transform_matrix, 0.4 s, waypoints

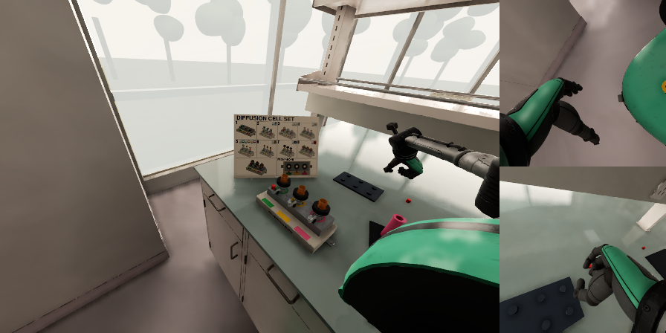R 277 -878 967, 26 -19 -95, -61 -80 0, 13, tips 17 28 106, 17 67 108, 6 44 74, -10 40 66, -21 39 59. L 131 312 419, -13 16 -98, -99 7 14, 96, tips 15 12 123, 21 -106 124, 4 -106 125, -13 -107 122, -28 -104 102. Base. Head -32 28. Camera 123 -48 1339, 70 -47 -54, -53 -85 5
right matrix: 0.753 -0.605 0.257 0.277 -0.574 -0.796 -0.192 -0.878 0.321 -0.003 -0.947 0.967; gripper: 0.013; thumb: 0.017 0.028 0.106; index: 0.017 0.067 0.108; middle: 0.006 0.044 0.074; ring: -0.010 0.040 0.066; little: -0.021 0.039 0.059
left matrix: -0.087 -0.988 -0.131 0.131 -0.985 0.066 0.161 0.312 -0.150 0.143 -0.978 0.419; gripper: 0.096; thumb: 0.015 0.012 0.123; index: 0.021 -0.106 0.124; middle: 0.004 -0.106 0.125; ring: -0.013 -0.107 0.122; little: -0.028 -0.104 0.102
base: 0.000 0.000 0.000
head: -0.558 0.490

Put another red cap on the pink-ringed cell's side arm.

right matrix: 0.786 -0.495 0.370 0.193 -0.451 -0.869 -0.206 -0.936 0.423 -0.005 -0.906 0.892; gripper: 0.012
left matrix: -0.087 -0.988 -0.131 0.131 -0.985 0.066 0.161 0.312 -0.151 0.143 -0.978 0.419
